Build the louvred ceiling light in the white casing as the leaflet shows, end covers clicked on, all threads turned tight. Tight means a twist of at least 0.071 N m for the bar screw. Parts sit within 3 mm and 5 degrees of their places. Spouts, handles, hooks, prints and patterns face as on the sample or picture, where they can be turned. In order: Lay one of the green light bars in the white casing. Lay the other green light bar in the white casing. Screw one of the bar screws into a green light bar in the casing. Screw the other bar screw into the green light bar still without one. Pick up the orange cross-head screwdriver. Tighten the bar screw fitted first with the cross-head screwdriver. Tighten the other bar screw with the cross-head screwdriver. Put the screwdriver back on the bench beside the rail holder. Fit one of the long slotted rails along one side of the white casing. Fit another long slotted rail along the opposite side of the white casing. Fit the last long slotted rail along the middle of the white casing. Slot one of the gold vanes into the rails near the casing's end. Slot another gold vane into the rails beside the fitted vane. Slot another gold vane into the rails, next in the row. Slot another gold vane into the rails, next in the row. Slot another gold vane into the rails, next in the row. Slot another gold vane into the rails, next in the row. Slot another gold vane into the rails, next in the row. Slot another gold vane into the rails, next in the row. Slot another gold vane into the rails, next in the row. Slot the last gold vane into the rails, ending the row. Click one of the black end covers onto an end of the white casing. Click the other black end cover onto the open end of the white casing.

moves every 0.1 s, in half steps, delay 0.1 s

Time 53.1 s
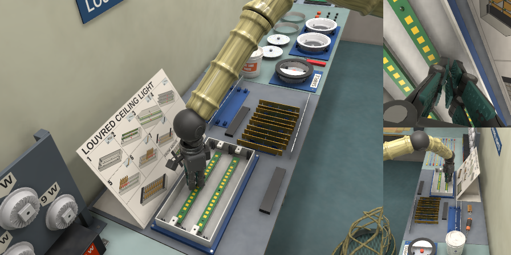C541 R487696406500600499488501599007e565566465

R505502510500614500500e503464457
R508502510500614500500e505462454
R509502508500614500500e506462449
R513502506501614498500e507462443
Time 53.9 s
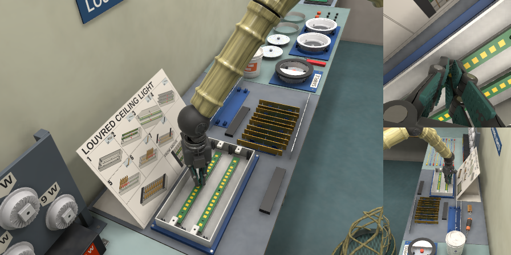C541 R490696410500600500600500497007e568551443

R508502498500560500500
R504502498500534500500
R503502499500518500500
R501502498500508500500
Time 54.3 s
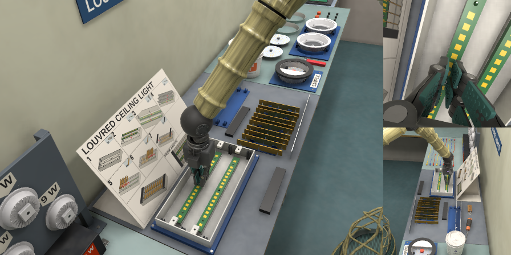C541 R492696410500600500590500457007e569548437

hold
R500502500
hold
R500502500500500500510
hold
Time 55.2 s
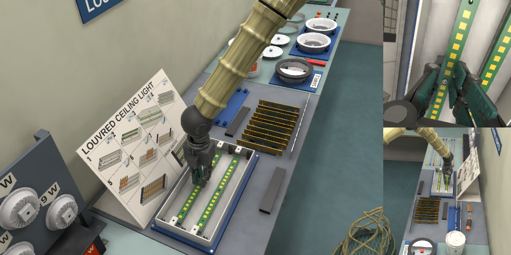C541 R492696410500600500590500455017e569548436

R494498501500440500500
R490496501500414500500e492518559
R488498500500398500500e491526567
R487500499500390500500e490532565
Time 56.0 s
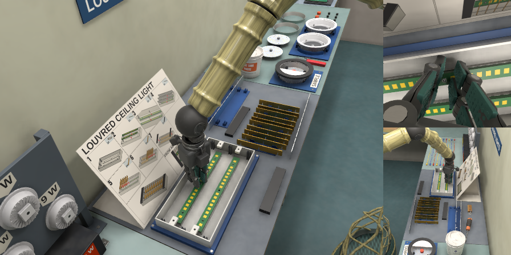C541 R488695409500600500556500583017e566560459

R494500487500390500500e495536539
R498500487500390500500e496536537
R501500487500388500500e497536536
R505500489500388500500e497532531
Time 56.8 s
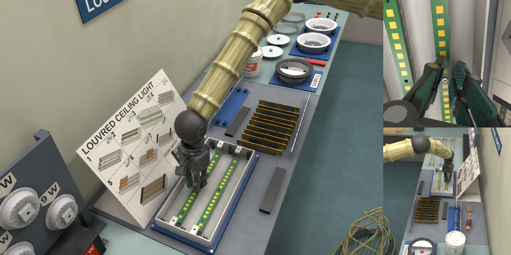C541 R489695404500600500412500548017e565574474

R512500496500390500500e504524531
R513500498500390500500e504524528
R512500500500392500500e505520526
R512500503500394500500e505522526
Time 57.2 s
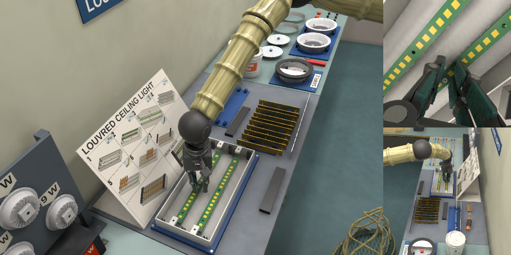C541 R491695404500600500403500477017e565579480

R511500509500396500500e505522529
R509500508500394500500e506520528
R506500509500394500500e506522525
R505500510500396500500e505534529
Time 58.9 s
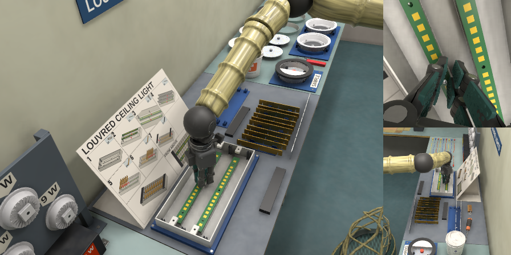C541 R494696408500600500543500410008e568591492

R499502497500504500500
R501502494500528500500
R501502491500558500500
R500502488500582500500
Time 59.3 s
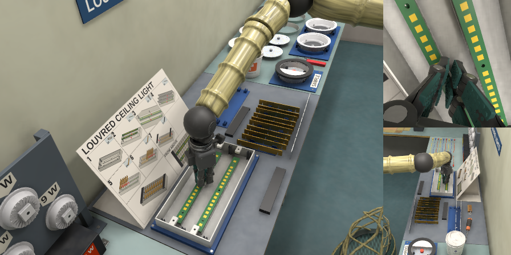C541 R494696408500600500529500404007e567589490

R500502486500596500500
R497502486500602500500e494478475
R494502487500604500500e495484478
R492502490499604502500e495482478
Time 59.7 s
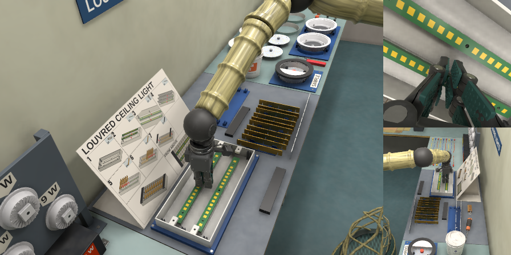C541 R494696405500600500459501409007e566584485

R491502492499604502500e495482478
R490502494499606502500e496478476
R489502495499608502500e495478474
R489502498500608500500e496476472
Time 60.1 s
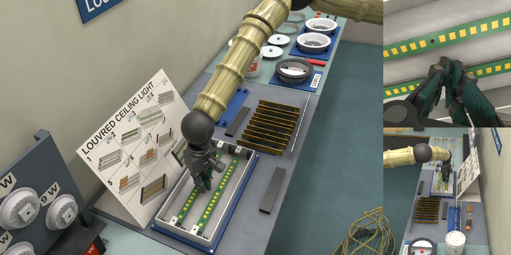C541 R491696403500600500403500474007e565579479

R488502500500608500500e496476472
R489502503500608500500e498476473
R491502506500608500500e498474473
R492502509500610500500e500472474
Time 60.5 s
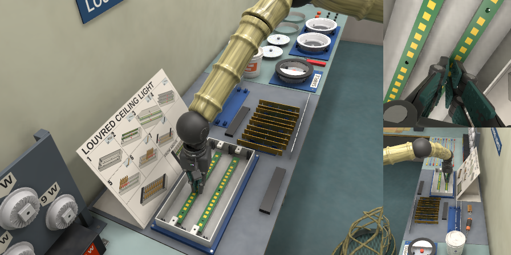C541 R489696403501600500410501544007e564574473

R494502510502612501500e501470472
R495502511500614500500e502470471
R499502513500614500500e502466466
R502502513500614500500e503464464
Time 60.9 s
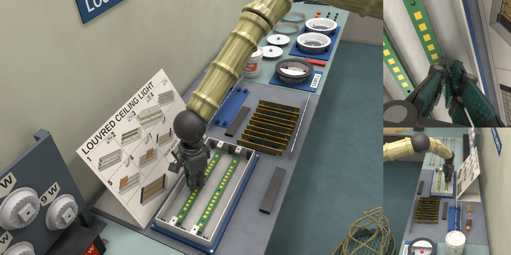C541 R487696406500600499473501596007e565568467

R505502510500614500500e503464462
R508502510500614500500e505462458
R511502509500614500500e505462454
R512502507501614498500e507462448
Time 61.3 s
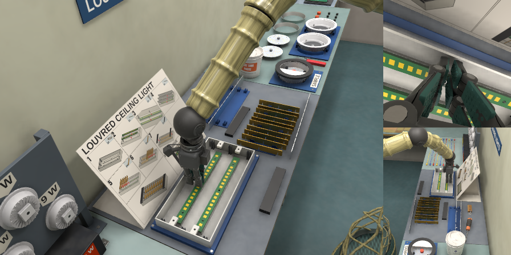C541 R487696409500600499556501583007e566560459

R514502504501614498500e505464442
R513502501501614498500e507464439
R514502500500614500500e509466433
R513502498500608500500e510472435
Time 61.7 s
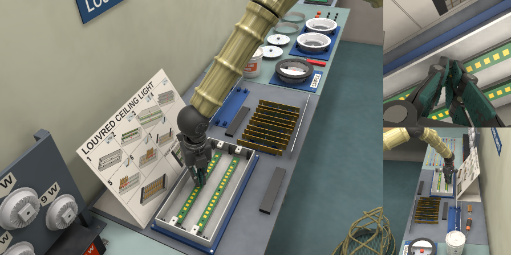C541 R490696410500600499600500502008e567552446

R510502499501582498500
R507502500500552500500
R504502500500530500500
R504502500501516498500
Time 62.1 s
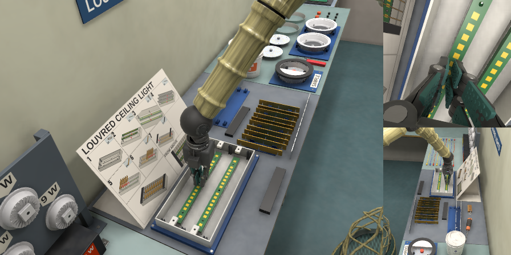C541 R492696409500600500591500458007e569549438

hold
R502502501500502500510
hold
hold
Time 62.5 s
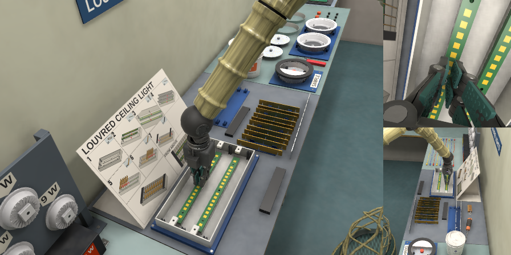C541 R492696410500600500589500455012e569548437

hold
hold
hold
R502488501
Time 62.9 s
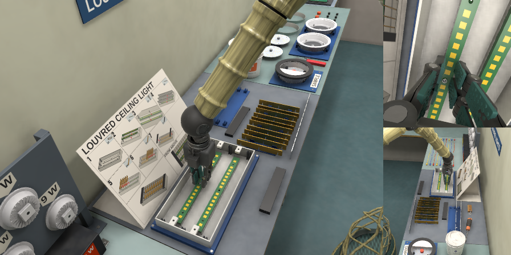C541 R492696410500600500589500455018e569548437

R502468501500496500500
R502442508500490500500e518464521
R505432522500478500500e522458540
R511452558500452500500e520470578
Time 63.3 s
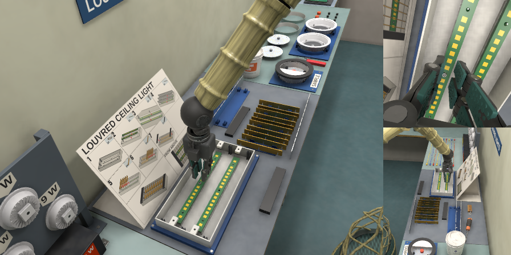C541 R493684413499600500594501467018e573541442

R516484592501426498500e515492613
R517500609499414497500
R517502609498412499500
R519498606500412500500e527516627
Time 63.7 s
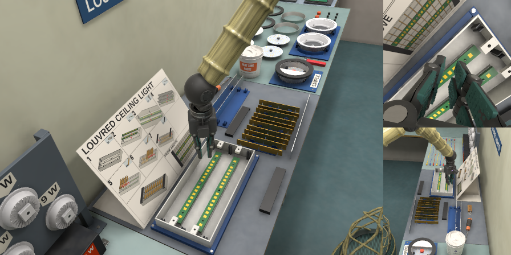C541 R496683437500600500595500530018e576541468

R521498607502412501500e531520625
R519500610500412500500e536524621
R519502610501412498500e539530616
R518500608503412499500e544532612
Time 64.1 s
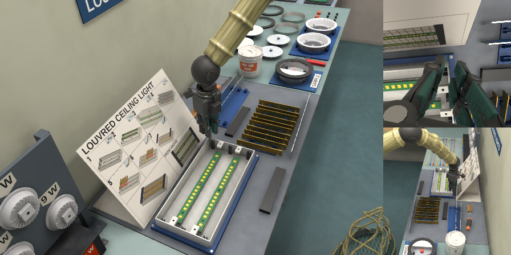C541 R500683458500600500563500578018e584546494

R516500607500412500500
R507500603500410500500
R493500602502410501504e541550586
R472500591502414501500e528568576
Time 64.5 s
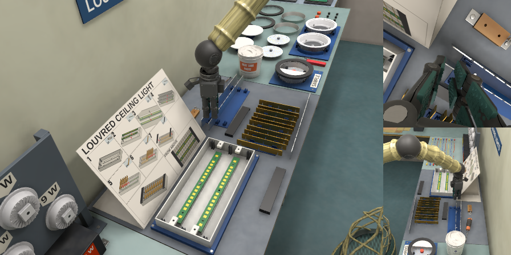C541 R500683483500600500492500600022e594555516

R455500583501416498500e514570553
R442500575501418498500e495566527
R433500567502420501500e484562511
R443504550501438503500
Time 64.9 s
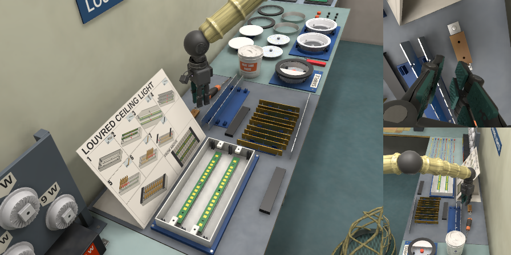C541 R489683498501600500442501582022e594570524

R465510530502462501500
R484508511502482501500
hold
R498498496
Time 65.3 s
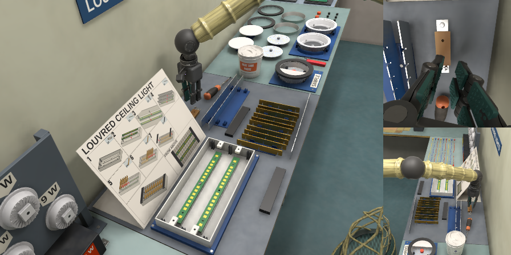C541 R485685502501600500429501570022e592575523

hold
hold
R499508497
R498522499
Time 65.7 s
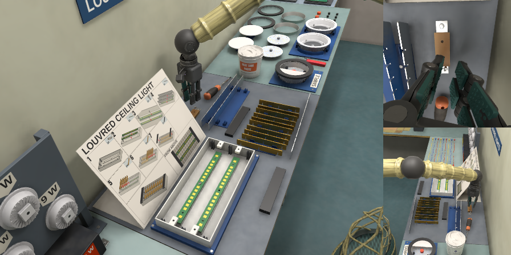C541 R484686502500600500429500570022e592575523

R500538500500498500500
R500550500
R501546503e494530501
R499530502
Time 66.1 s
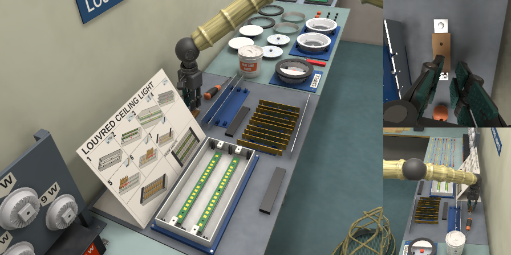C541 R484696502500600500428500570022e590581523

R500514500
R501504498502500501478
hold
hold
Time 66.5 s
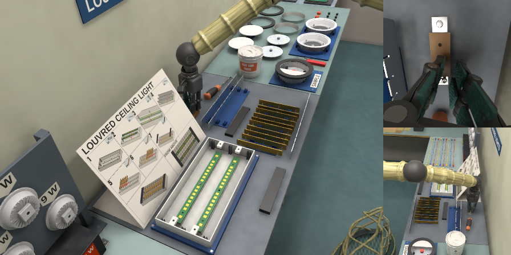C541 R484697502500600500428500570008e589582522

hold
hold
R500488500
R501472498
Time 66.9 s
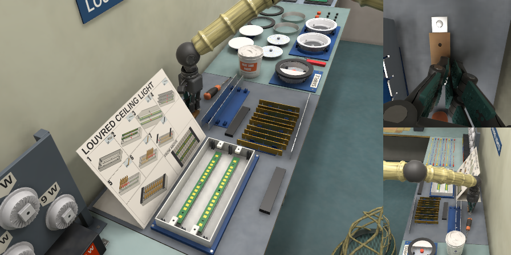C541 R484695502500600500428500570007e590581523

R501446498
R504428498e518464509
R521430485498482499500
R546450467498456499500
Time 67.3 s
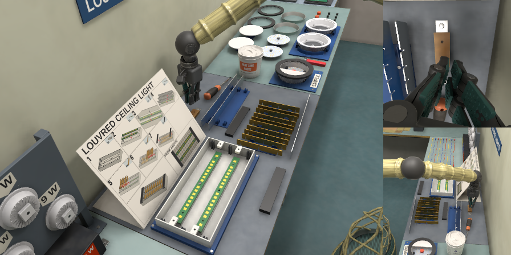C541 R488682500500600500422500562007e594574525

R552472438500434500500
R545488413501422498500e511484505
R531500397501418498500e496500495
R520502395501418498500e484500483
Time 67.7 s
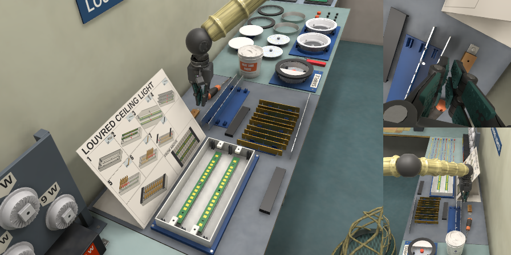C541 R496679484500600500401500516007e597569526

R516500395500420500500e477502476
R514500394498422499500e475506475
R514500394498422499500e472508473
R514500394500420500500e470508469
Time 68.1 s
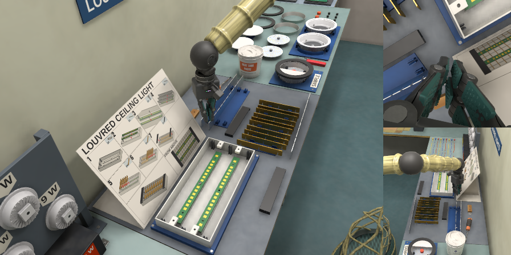C541 R499679461500600500410500457007e591570521

R516500395500420500500e469508467
R515500392500420500500e467510463
R514500391500420500500e464514459
R514502394500422500500e463512453
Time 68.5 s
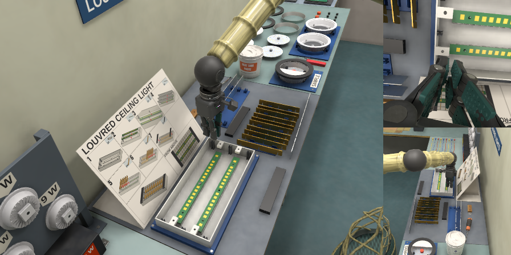C541 R502679438500600500450500413007e584572512

R516500395500422500500e465514455
R516498395500420500500e463512449
R516500395500420500500e464514447
R515502396500422500500e466516448
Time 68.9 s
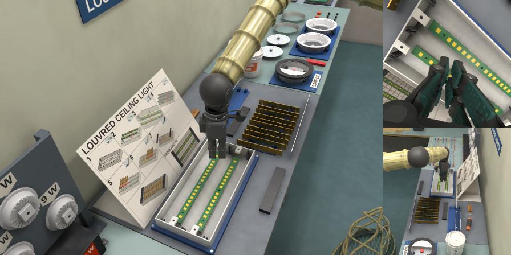C541 R506679415500600500509500400007e576574501

R511522418500436500500e467528454
R508544441498456499500
R505552470498476499500
R499542490
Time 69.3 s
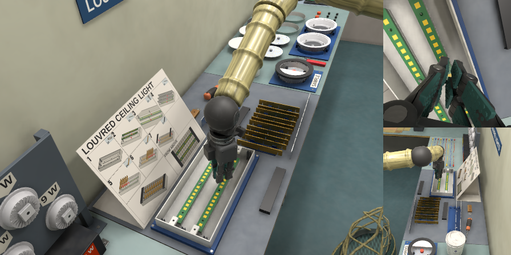C541 R508687401500600500543500410007e570580493

R501522498
hold
R500500500
hold
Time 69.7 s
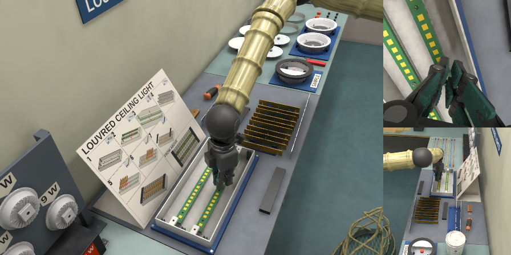C541 R508690401500600500543500410007e570582492

hold
R502506501
R502514501
R502518501
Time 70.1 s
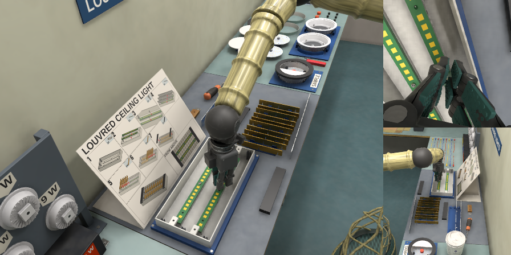C541 R508692401500600500543500410007e569582492

R499516502e497516501
R500516500
R500516500
R500510500
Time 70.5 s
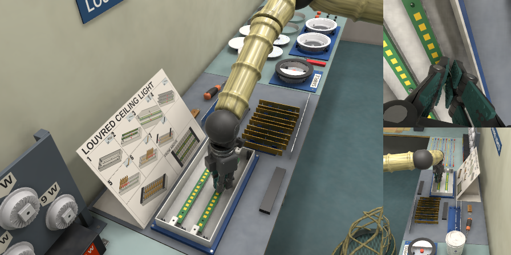C541 R508695401500600500543500410007e569585492

hold
hold
R499500497500528500500
R501500494500560500500e498490492
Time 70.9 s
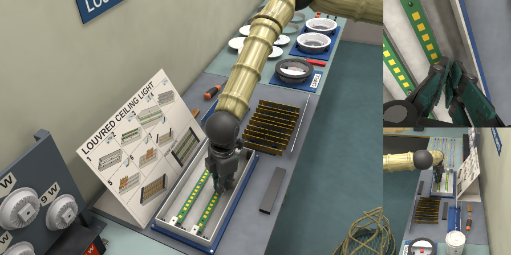C541 R508696401501600500536500407007e569585491

R501500491499584502500
R499500490499596502500e496482483
R497500489500602500500e494486480
R495500490500604500500e493486477
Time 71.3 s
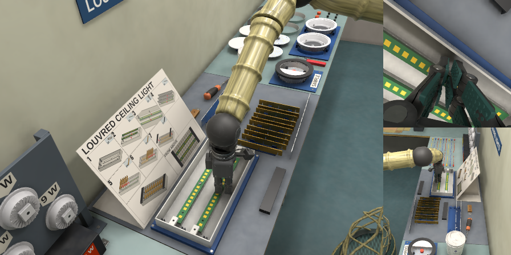C541 R508696398500600500460500409007e568581488

R492500490500604500500e495482478
R491500492500604500500e494482475
R490500494500606500500e496478476
R489502495499608502500e495478474
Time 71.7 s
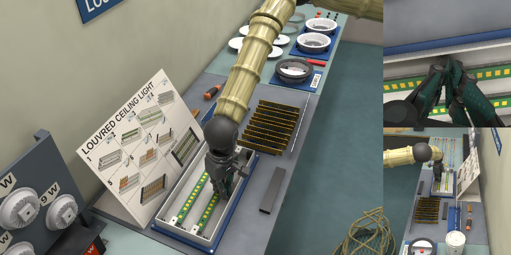C541 R506696396501600500406500465007e567578483

R487502499500608500500e497476475
R487502502500608500500e497476475
R486502503502608501500e498474473
R489502507502608501500e500472474
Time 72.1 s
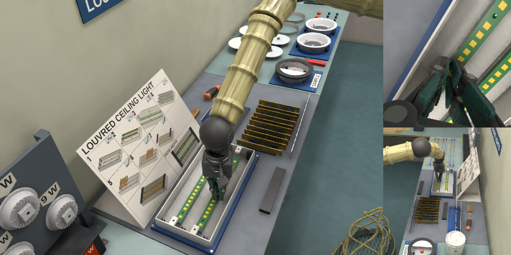C541 R503696396501600500410501544007e566573477

R490502508502608501500e501470472
R492502509500608500500e502466471
R494502510500610500500e503464469
R497502512502610501500e502464466
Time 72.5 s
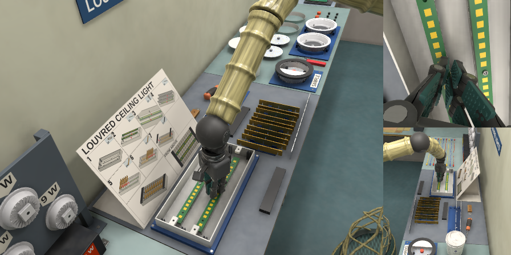C541 R502696398500600499462501592007e566566472

R498502511502612501500e503464464
R502502513500614500500e505460458
R504502512500614500500e506456452
R506502509501614498500e507456448
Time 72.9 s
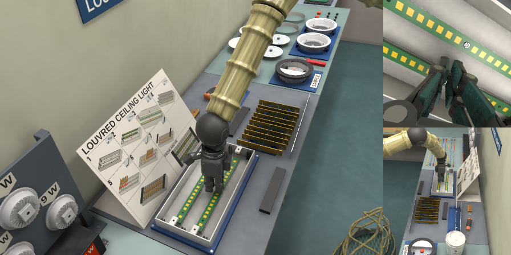C541 R502696401500600499544501590007e568557464

R509502508501614498500e507458443
R510502506503612499500e509458437
R512502503503612499500e510460431
R512502500501614498500e511462425
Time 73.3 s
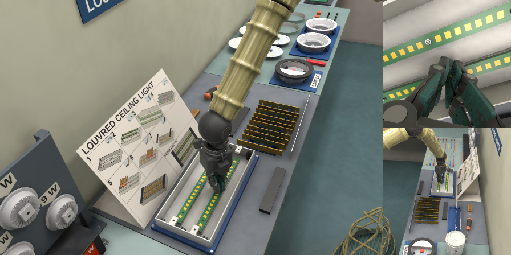C541 R504696403500600500597500525007e570548452

R513502498500610500500e512468427
R509502496500584500500
R505502496501554498500
R502502497501530498500
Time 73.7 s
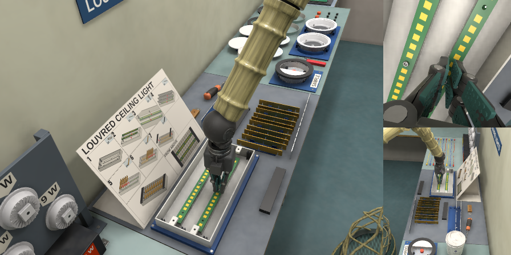C541 R506696403500600500592500460007e572543439

R501502498500516500500
R500502500500508500500
hold
hold
